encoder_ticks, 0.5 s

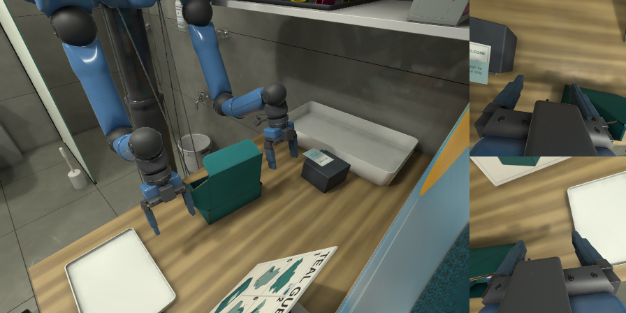R joints 1 17 107 -1 -104 1, 585 -225 127, 34 -2 -94, -4 -100 0, 94. L joints -4 23 101 -1 -105 2, 614 179 146, 33 -2 -94, -4 -100 0, 94. Torso joints 770. Base. Camera 1010 -358 668, -61 50 -62, 63 77 0
2058,2245,3260,2041,868,2061,94,2000,2313,3200,2042,854,2066,94,770,0,0,2048

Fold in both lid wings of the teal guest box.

2047,2230,3282,2020,858,2112,94,1951,2301,3219,2024,845,2107,94,770,0,0,2048
